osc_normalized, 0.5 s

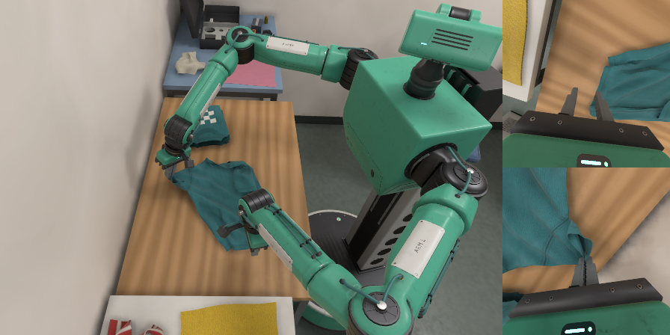R 730 -200 75, 26 0 -96, 82 53 22, 3. L 519 144 97, 0 1 -100, -1 -100 -1, 33. Base. Camera 684 582 999, -20 -62 -76, -97 25 5

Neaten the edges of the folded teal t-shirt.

[0.003, 0.000, 0.002, 0.000, 0.000, 0.000, 0.99, -0.018, -0.102, 0.002, 0.012, -0.002, -0.014, 0.40, 0.000, 0.000, 0.000]
